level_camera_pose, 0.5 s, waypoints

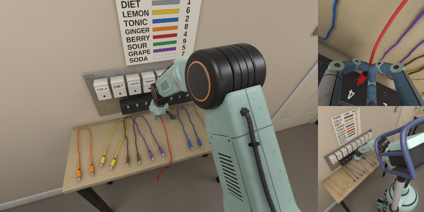R -9 605 552, -8 95 31, -95 2 -32, 0, tips 0 -12 133, 1 0 132, -5 5 132. Base. Camera 1515, 0 69 72, 100 0 0
R498651388492595531405502468000t500500500i500500500m500500500 B500500500

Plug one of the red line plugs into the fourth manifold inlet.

R499651381499600505406500467010t500516488i481489481m516489483
